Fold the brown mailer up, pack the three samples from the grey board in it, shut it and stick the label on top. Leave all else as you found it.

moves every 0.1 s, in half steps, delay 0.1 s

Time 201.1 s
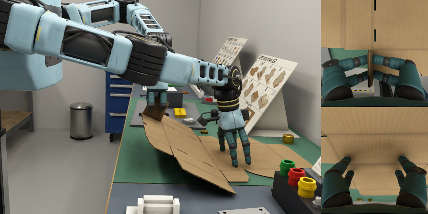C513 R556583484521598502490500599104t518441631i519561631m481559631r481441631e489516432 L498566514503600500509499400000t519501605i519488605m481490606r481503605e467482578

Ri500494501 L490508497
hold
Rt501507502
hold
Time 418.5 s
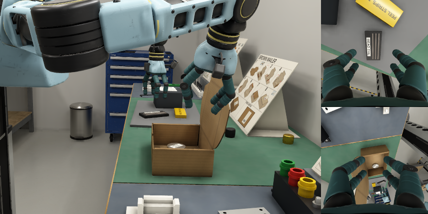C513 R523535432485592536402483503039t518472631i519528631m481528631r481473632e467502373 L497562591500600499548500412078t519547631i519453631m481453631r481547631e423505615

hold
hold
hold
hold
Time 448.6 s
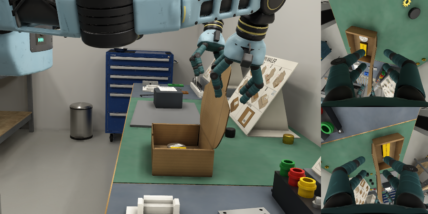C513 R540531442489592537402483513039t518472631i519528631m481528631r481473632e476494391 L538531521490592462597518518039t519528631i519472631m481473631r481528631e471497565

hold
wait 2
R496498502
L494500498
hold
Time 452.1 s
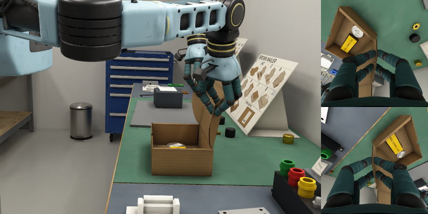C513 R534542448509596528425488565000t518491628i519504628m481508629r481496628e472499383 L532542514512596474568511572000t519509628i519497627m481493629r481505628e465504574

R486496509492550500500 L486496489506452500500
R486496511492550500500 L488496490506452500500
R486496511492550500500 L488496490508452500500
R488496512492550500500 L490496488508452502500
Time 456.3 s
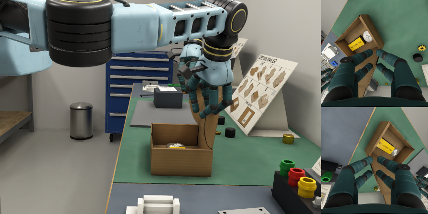C513 R527543445496593536444468576005t518491631i519512631m481510631r481488631e469501379 L525543517498593463552533579003t519509631i519490631m481490631r481512631e462507577

R481496515496516504500t500504500i500496500m500495500r500504500 L483496485504482504500t500496500i500505500m500505500r500496500
R477496521494524504500i500496500m500496500r500499500 L477496479506476504500t500499499i500501499m500502499r500499499
R475496523494528504500i500495500m500499500r500499500 L475496475506472504500t500495497i500508496m500507496r500493497
R473498525494530504500t500502499i500499499m500497499r500503499 L475498473506470504500t500497498i500505497m500504497r500495498
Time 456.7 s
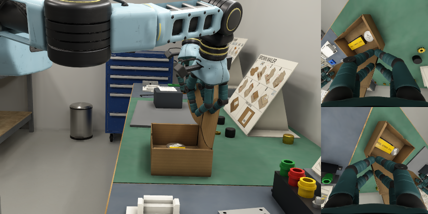C513 R525543447497594535449468580000t518495631i519509631m481507632r481489632e468500379 L523543516499593464546532583000t519506632i519493632m481493632r481511631e461507578

R471500527494530502500t500504498i500495497m500494497r500508497 L473500473506470502500i500504498
R469504527494530500500 L471502471506470500500
R469504529494530496500i500495498 L471504471506470496500m500503499
R469508529496528492500r500507498 L469508471504470492500
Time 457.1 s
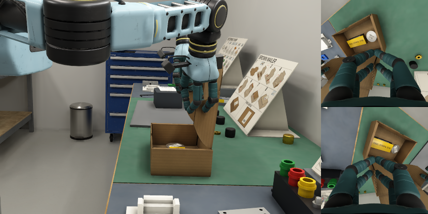C513 R521543451502595532464471589000t518495631i519508631m481505631r481489631e468500378 L519543512503595468531529590000t519506631i519493631m481494630r481511631e461507578

R469510529496528490500 L469510471502472490500
R469514527499522486500 L469514471503478486500
R469514525501516484500 L473514473501486484500
R477512519 L481510481t500498499
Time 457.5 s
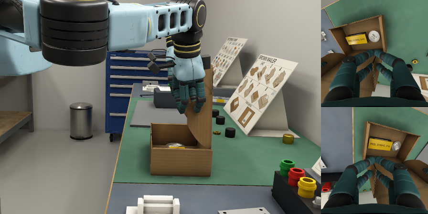C513 R517544455511595528477475594000t518495631i519508631m481505631r481489631e467500377 L515544507513595472518526595000t519506631i519493631m481494630r481511631e459508580

Ri500496499 L488506488500498492500
Li500503498
R498500502500498498500i500496498
R498500502
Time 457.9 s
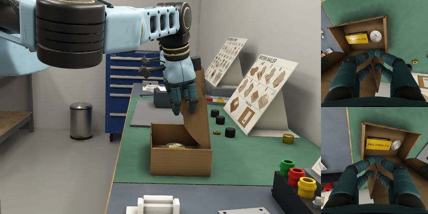C513 R515546457518594528479476595000t518495631i519508631m481505631r481488632e466501376 L513546505519594473516524596000t519506631i519493630m481494631r481511631e458509580

hold
Rt500502499
L498500500
R494504500500498498500 L494504500500500498500
R488510500500498494500i500497499 L488508500500500492500
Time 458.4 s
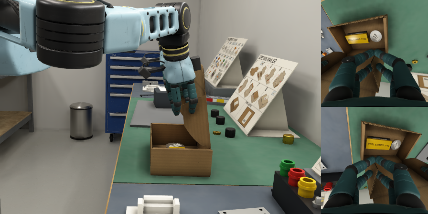C513 R515546457518594528479476595000t518495631i519508631m481505631r481488632e466501376 L513546505520594473516524596000t519506631i519493630m481494631r481511631e458509580

R476518499501500486500 L478516499501500486500
R468526501501500478500 L468526499501502478500
R462534501501498472500 L462534501501502472500
R460540500499498470500 L460540498501502468500
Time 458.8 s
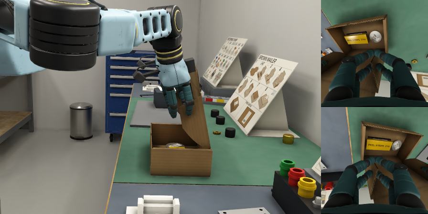C513 R512547457524593528478477595000t518495631i519508631m481505631r481489631e464502374 L511548505526593474517523596000t519506631i519493630m481494631r481511631e456510583

R460544498499498468500 L462544501499500468500
R464546497501498468500 L464544503499500470500
R468544493501498472500 L468544507499500472500
R472542487501498476500 L474540511501502476500
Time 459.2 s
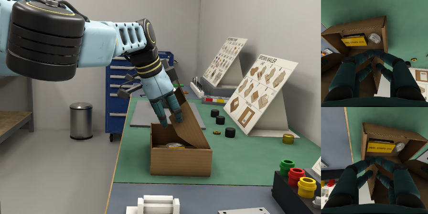C513 R507554457540587528474482595000t518495631i519508631m481505631r481489631e459505369 L505554505542587474521519596000t519506631i519493630m481494631r481511631e449513588

R479536483501500478500 L477536515501502478500
R483532481501500482500e471508479 L481530517501502482500
R487522485501500486500 L485522513501500486500t500502500i500500499m500500499r500498499
Lt500509501i500492501m500492500r500505500
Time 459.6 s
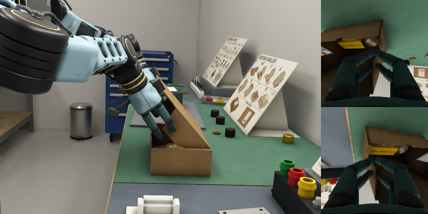C513 R503560454552581529471485595000t518495631i519508631m481505631r481489631e453508365 L501560507553581474524516596000t519506631i519493630m481494631r481510631e441515592

Lt500515500i500486501m500486500r500511500
Lt500514500i500486501m500486500r500511500
Lt500508500i500491500m500491500r500508500
Li500496500
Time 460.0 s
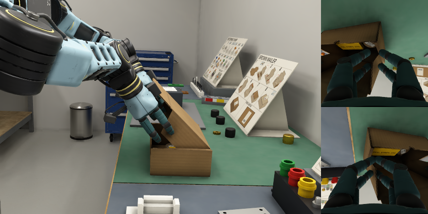C513 R503561454554579529471485594000t518495631i519508631m481506631r481490631e452508365 L501562508555579474524515596024t519521631i519480631m481481631r481519631e440516592

hold
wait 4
L498498502
L490484506500510500500
L477466513500522500500
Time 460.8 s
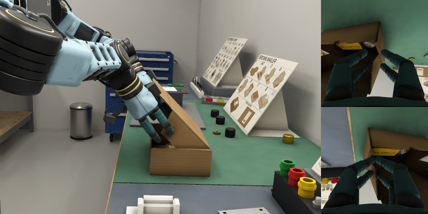C513 R503561454554579529471485594000t518495631i519508631m481506631r481490631e452508365 L501561508555579474524515596028t519522631i519478631m481478631r481522631e440516592

L469452527500534500500
L466446545500540500500
L477448567500536500500
L493452586500528500500t500496500i500503500m500503500r500497500
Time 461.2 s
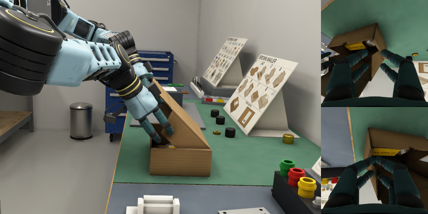C513 R503561454554579529471485594000t518495631i519508631m481506631r481490631e452508365 L496555512550579465540515590028t519522631i519478631m481478631r481522631e434509598

L509452574502522504500t500495500i500505500m500504500r500496500
L520448543506524508500t500495500m500504500r500496500
L528440499509530514500t500495500i500505500m500504500r500496500
L531432463513536519500t500495500i500505500m500504500r500496500e591510469
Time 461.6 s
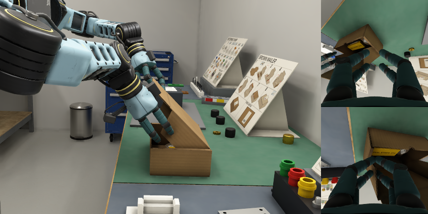C513 R502561454554579529471485595000t518495631i519508631m481506631r481490631e452508365 L497547523542581460552514584018t519517631i519482631m481482631r481518631e424499603

L528430441515542521500t500495500i500505500m500504500r500496500
L522436435515544521500t500495500i500505500m500504500r500496500
L516444437515544521500t500495500i500505500m500504500r500496500
L512454440515544521500t500495500i500505500m500504500r500496500
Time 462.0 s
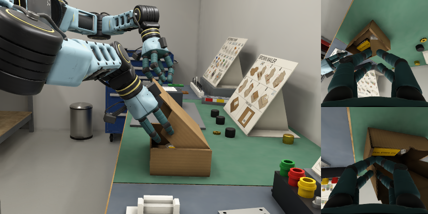C513 R502561454554579529471485595000t518495631i519508631m481506631r481490631e452508365 L502536514521589459570515570005t519510631i519489631m481487631r481513631e444500595

L508466446515544521500t500495500i500505500m500504500r500496500
L506474448515544521500t500496500i500505500m500504500r500496500
L504480452515544521500i500505500m500504500r500496500
L502482452515542521500i500504500m500504501r500496501
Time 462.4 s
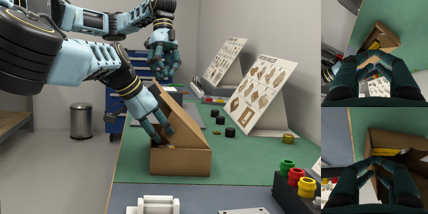C513 R502561454554579529471485595000t518495631i519508631m481506631r481490631e452508365 L503531505501593464583519553000t519506632i519492632m481491631r481509631e458500584

L500484454515542521500m500504500r500496500
L500484452515542521500t500496498i500505498m500502499r500498499
L500486446515544521500t500495498i500508497m500504498r500496498
L498490434515544521500t500495498m500504498r500495498e556468398
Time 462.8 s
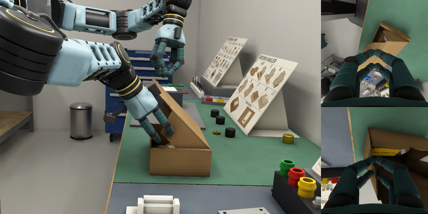C513 R502561454554579529471485595000t518495631i519508631m481506631r481490631e452508365 L503529499485595473590525536000t519506632i519493632m481493631r481507631e466498574

L497496414515544521500i500508497m500504498e555456380
L496500396515544521500r500496498e549448362
Re502496502 L495506378515542519500e538448335
L495508368515542519500i500507497e519452319
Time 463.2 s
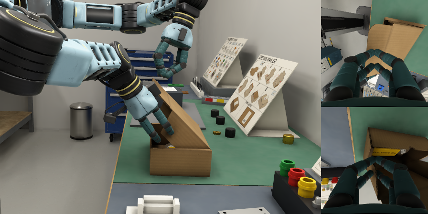C513 R502561454554579529471485595000t518495631i519508631m481506631r481490631e452508365 L503528486467594487593534516000t519506632i519494632m481494631r481506631e475492556

L494508396512532512500
L494504436t500496498i500506497
hold
Ri500497498
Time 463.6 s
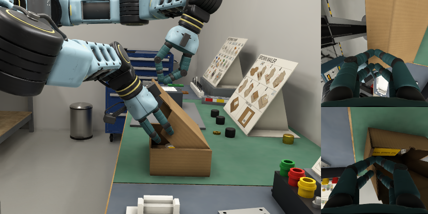C513 R502561453554579529471485594000t518495631i519508631m481507631r481491631e452508365 L502530470459591499591541502000t519506631i519494632m481494631r481507631e477486531

hold
Lt500497498i500506497
hold
Ri500497499 Li500505497
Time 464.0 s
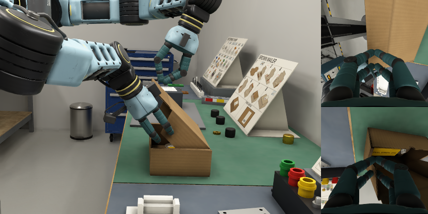C513 R502561453554579529471485595000t518495631i519509630m481506631r481491631e452508365 L502530470460591499591540502000t519506631i519494632m481494631r481507631e477486531

hold
L498500504
Lt500497499
hold
Lt500498499
Li500504498
Lr500497499
Rt500501499i500497499m500495498r500504498 L494502502
Rt500494500i500503500m500502499r500499499 L484510501
Rt500486501i500511501m500511500r500491500 L474518501500498500500m500503498r500497498
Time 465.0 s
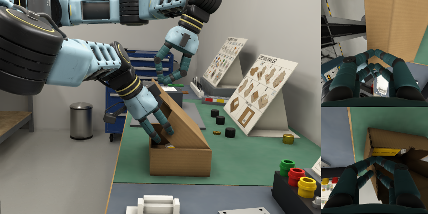C513 R502561453554579529471485594000t518495631i519509630m481506631r481491631e452508365 L502530470460591499591540502000t519506631i519493631m481494631r481507631e477486531

Rt500483501i500514501m500515500r500488501 L470522501
R498500502r500489500 L474520501
Ri500506500r500494500
R494492498500496500500 Lm500503499
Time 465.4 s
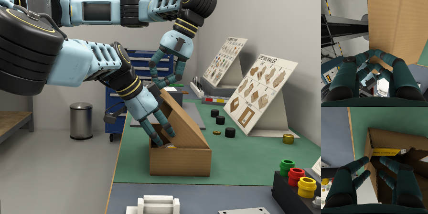C513 R503561453553579529471485594027t518478632i519521631m481520631r481480631e452508365 L499533470460592498591540503000t519506631i519494631m481494630r481507630e478488534

R484476493500486500500t500500499i500500499
R477460483500474500500i500499500 Lt500498499
R469450469500464500500 L496500502
R474450453500462500500
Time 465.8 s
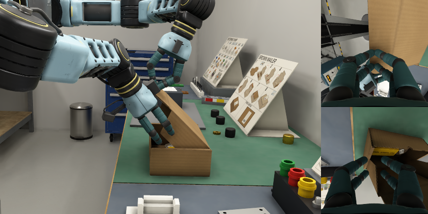C513 R501559452552579532465485593028t518478631i519522631m481522631r481478631e450506362 L498534470460591498591541503000t519507631i519494631m481493630r481507630e478488534

R485454431500468500500
R505458420502478502500t500491501i500509500m500509500r500491500 L490508502500500498500
R535460421506486506500 L472528501500500494500t500498499i500503499
R564462442510490512500t500492500i500509500m500508500r500491500 L456548500500500488500
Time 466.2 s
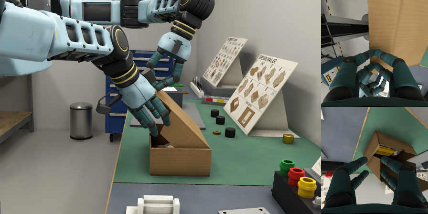C513 R499551441544580542448485584036t518473631i519525631m481526631r481474631e434496353 L497534470460592499592540503000t519507631i519494631m481493630r481507630e478489535

R591466473517492519500t500485500i500517500m500516500r500483500 L448562500501500484500
R604476506521490525500t500483500i500518500m500518500r500482500 L448566502501500482500
R609496532527490529500 L454566502499500480500i500503498
R606518550529488531500 L460558502499500482500
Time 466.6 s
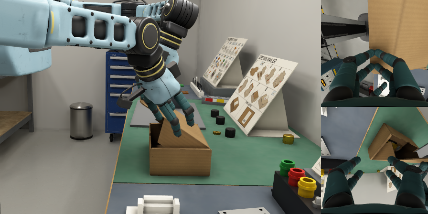C513 R512546437533580551446472580070t518456632i519542632m481542632r481457632e442497356 L490544469468595499595532503000t519507631i519494631m481493630r481507630e477492541

R602536560531488533500e613540576 L472538501
R596548568529488533500 Lt500499499
R587552575529490531500 L492506502i500503499
R573554585527490531500 Lt500496498i500507497m500507497r500493497
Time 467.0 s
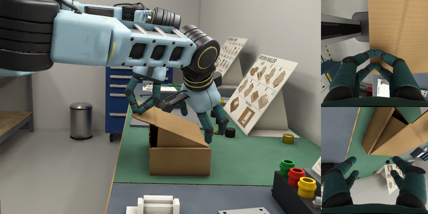C513 R527550444516576563448452571078t518453631i519547631m481547632r481453631e455502365 L487550469474597499597526503000t519507630i519494630m481494630r481507630e477493543

R554554598527492529500 Lt500493497i500509496m500508496r500491496
R534548597521492525500 Lt500493498
R517534573513496517500 Lt500493498i500509497m500508497
Li500510497
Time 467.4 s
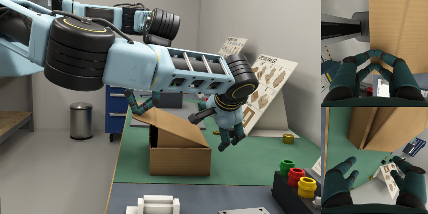C513 R538558458500566575454434559079t518453631i519547631m481547631r481453631e469510383 L486550469474597499597526503000t519506630i519494630m481494630r481506630e477493543

R497508516502500502500 Lt500493498
hold
Lt500492497
Li500511495
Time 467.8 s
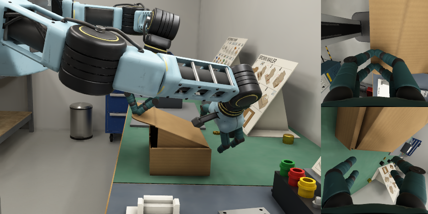C513 R538561463497564577456430557079t518453631i519547631m481547631r481453631e471512389 L486550469474597499597526503000t519506631i519495631m481494630r481506630e477493543

R495504518 L490498502
R493512538t500502500i500498500m500498500r500502500 L478496501500500498500
R490518554i500495500m500496500r500505500 L468496501
R488520558500498498500t500501500i500498500m500499500r500502500 L464496501500500496500t500496498i500506498m500503499r500497499
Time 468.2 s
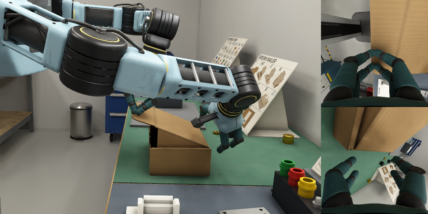C513 R538562465497564577456430557078t518453631i519547631m481547631r481453631e472512389 L485550469474597499597526503000t519506631i519494631m481494630r481506630e477493543

R482518543t500504500i500496500m500496500r500505500 L464500501500500496500
R479516525500498496500i500496500m500496500 L468504501500500494500i500506498
R480510509t500504500 L470512501500498494500i500506497m500503498
Ri500496500m500497500r500504500 L472516499500500492500t500496498
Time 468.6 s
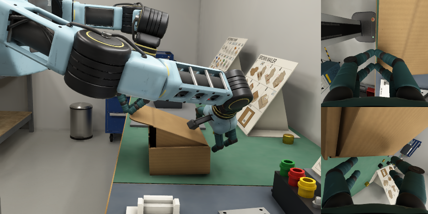C513 R536565473497564577455431556070t518457631i519543631m481543631r481458631e472514393 L480550469477597499597523503000t519506631i519494632m481494631r481507630e477493544

Ri500499500r500501500 L474520499500500492500t500497498i500505497
Rt500502500i500496500m500496500r500504500 L478520501500500490500t500494497i500509495m500507497r500493497
Rt500501500i500501500m500499500r500499500 L484520501501500482500t500493497i500511495m500508496r500492496
Ri500501500r500499500 L494518502501500468500t500492497
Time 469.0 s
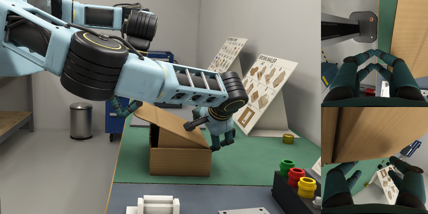C513 R535565473497564577454431556065t518459631i519540631m481540631r481460631e472515391 L476553469481598499598519504000t519506631i519494631m481494630r481506630e477493545

L500516502502500458500
L506516500500500456500i500511495
L510518500501500464500m500508497r500492497
L516522501501500474500t500492497i500512495m500509497
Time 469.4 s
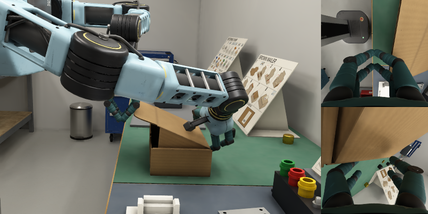C513 R535565473497564577454431556065t518459631i519540631m481540631r481460631e472515392 L477555469501600500600499504000t519505631i519494631m481494630r481506630e477491545

L530526503501500484500
L544532506
L558534506500500500500
Rt502506500 L568538505500498506500m500511495
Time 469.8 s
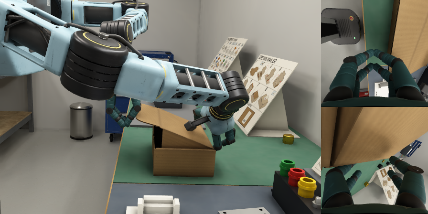C513 R536565473498564577453432556069t517455631i519540631m481540631r481460631e472514392 L479559469513599500599487503000t519503631i519493632m481492632r481503629e477490544

Rt502509500 L574534505500498510500t500496498i500514494r500498499
Rt502509500 L564528502500500510500
Rt502507500 L558516504500500508500i500514494r500496498
Rt502506500 L552510504
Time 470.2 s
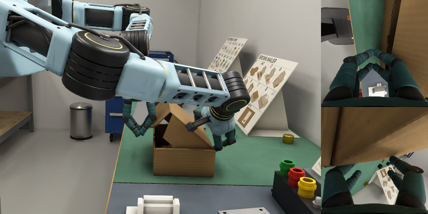C513 R536565473498564576453432556066t518458631i519540631m481540631r481460631e472514392 L490564469510600500599490504000t519504631i519493632m481491632r481502629e477494544

Rt502506500 L524502503500500504500
L486496501500500504500
L456488500500500506500
L440482500500500506500
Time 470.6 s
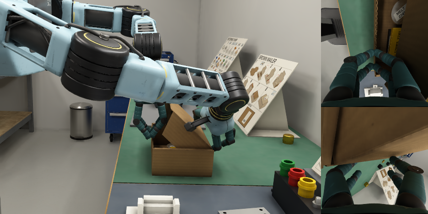C513 R535566473498564577453432556065t519460631i519541631m481540631r481460631e472515392 L495565469508600500600492503000t519505631i519493632m481491632r481503629e477495543

L438472500500500508500
L438464500500500510500
Rt500502500 L444452500500500512500
Rt500501500 L448442500499500516500e502476504
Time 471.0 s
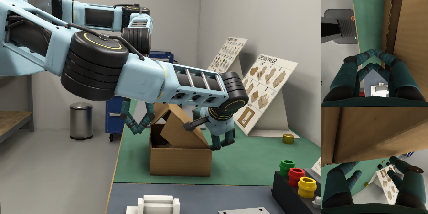C513 R535565473497564577454431556062t520463631i519541631m481540631r481460631e472515391 L485561469504600500600496503000t519505631i519493632m481492632r481503629e477493545

Rt499500501 L458432500499500516500t500495497i500510495m500509496r500497498
Rt499499501 L468426503499500516500t500499499i500504498m500504498r500501500
Rt499498500 L496422506499500514500t500514500i500488499m500489499r500515501
Rt499497500 L528416511500500512500t500516500i500486500m500488500r500516502
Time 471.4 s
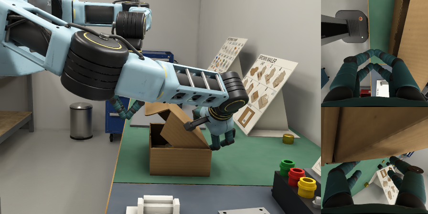C513 R535565473497564577454431556062t519462632i519541631m481540631r481460631e472514392 L479550469496600499600504504000t519506631i519493632m481492631r481506630e477488546

L562420514500500512500i500487500m500488500r500514501
L583430515500500512500t500517500i500481500m500482500r500519500
L597458516500500510500
L603488516502500508500
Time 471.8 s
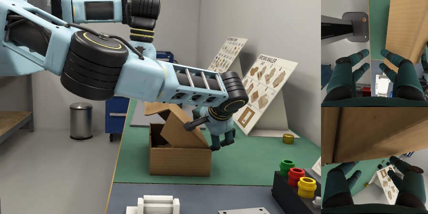C513 R535565473497564577454431556065t518460632i519541631m481540631r481460631e472514392 L488538471489599499599511504036t519527631i519475632m481475631r481525631e477485546

L582506513
hold
L518506507
hold
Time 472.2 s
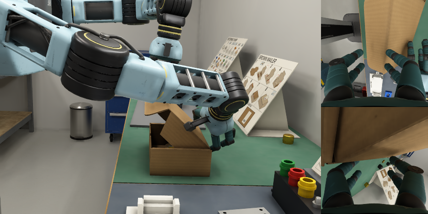C513 R535566473497564577454431556065t518460632i519541631m481540631r481460631e472514391 L500538473485599500599515504049t519532631i519467631m481468631r481533631e477485543

hold
hold
L498520502
R496498502 L498540502
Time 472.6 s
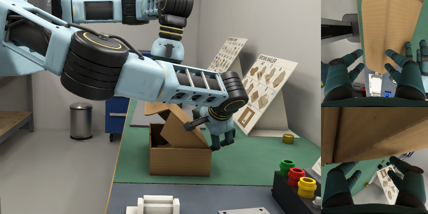C513 R535565473497564577454431556065t518460632i519541631m481540631r481460631e472514392 L501538473486599500599514504049t519532631i519467631m481468631r481533631e477486543

L500552504
L504548504498500498500
L506536504498500492500
L506526502501500484500
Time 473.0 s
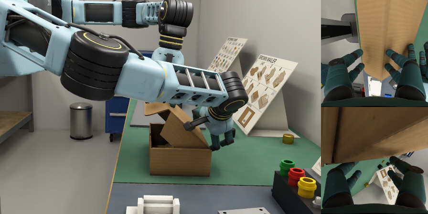C513 R535565473497564577454431556065t518460632i519541631m481540631r481460631e472514391 L501545473486599500599514504049t519532631i519467631m481468631r481533631e477488543

L508518502501500472500
L508516500501500462500
L506522502502500458500t499500500
L504532502502500456500
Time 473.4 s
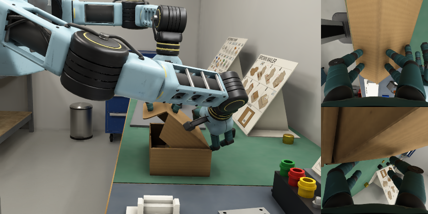C513 R535565473497564577454431556065t518460632i519541631m481540631r481460631e472514391 L503549473498600500600502504049t519532631i519467631m481467631r481533631e477488545

R498500502 L506536502500500456500i500501500
L506536500500500456500
L506534500500500458500t501500500
L502532500502500460500
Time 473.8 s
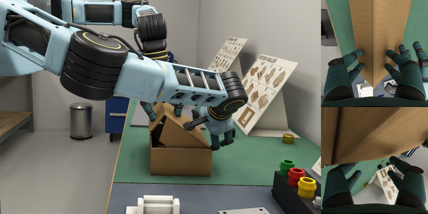C513 R535565473497564577454431556065t518460632i519541631m481540631r481460631e472514392 L504554473522597501597478504050t518532631i519467631m481467631r481533631e477488547

Rt501500500 L496530500501502462500m500502500
Rt501500499 L490530500501502466500i500502499
L488530502501500468500
L486528501501500474500i500503500
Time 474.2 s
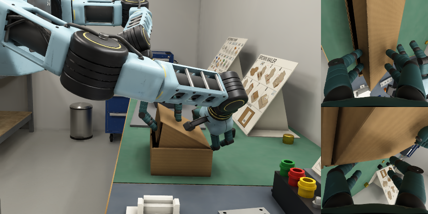C513 R535565473497564577454431556065t519459631i519541631m481540631r481460631e472514392 L504559473544590501590456503050t519532631i519466631m481467631r481533631e477488546

L488520500501500482500
L492512500500500490500m500503500
hold
hold
